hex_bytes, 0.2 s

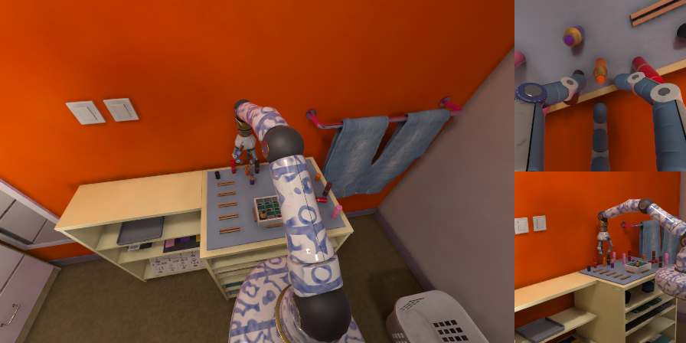R -49 603 639, 0 100 0, -73 0 68, 37, tips 0 -26 147, 23 13 147, -23 13 147. Base. Camera 1551, 0 73 68, 100 0 0

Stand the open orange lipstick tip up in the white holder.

8018038C3800800800CD98008418007BA7D380882D7E1800800800800
